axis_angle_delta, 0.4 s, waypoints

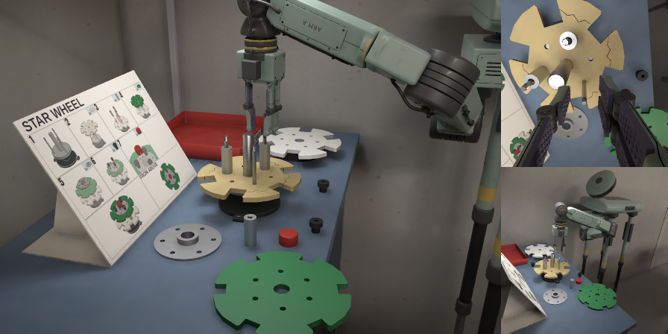R 627 246 1059, 0 1 -100, -97 26 0, 34. Base. Camera 371 1198 1380, 26 -88 -39, -96 -28 -1

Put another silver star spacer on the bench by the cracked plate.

position: 0.6 -5.9 -3.3; rotation: -0.99 0.12 0.00 0.5
